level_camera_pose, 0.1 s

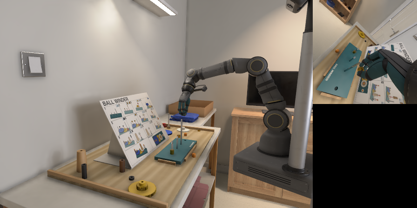R 144 206 1031, 0 100 0, -61 0 -79, 10, tips 13 26 104, 20 49 105, 5 49 105. Base. Camera 391, 0 15 99, 100 -1 0
R536552508500600500439500421010t500500500i500500500m500500500 B500500500

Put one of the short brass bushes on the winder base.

R532551501499600500443500418000t501511497i499495498m500495498
